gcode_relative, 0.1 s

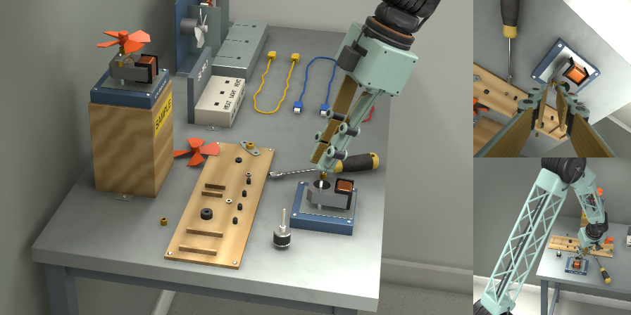R 676 -289 109, 34 19 -92, -49 87 0, 18. Camera 623 938 841, 15 -84 -52, -98 -19 2

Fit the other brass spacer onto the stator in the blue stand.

G91 G1 X11.7 Y5.5 Z8.0 A0.4 B0.8 C0.5 S32.2
